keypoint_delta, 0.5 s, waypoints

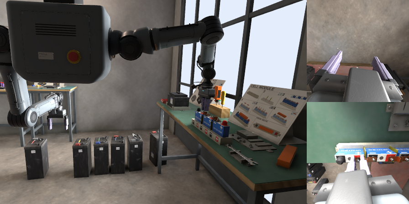R 318 233 1074, 0 100 0, 37 0 -93, 16. L -628 424 1188, 0 100 0, 100 0 6, 94. Base. Camera 1175, 1 19 98, 100 -3 0

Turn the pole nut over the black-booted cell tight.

R492500504478500468524500533 L500500500 B500500500
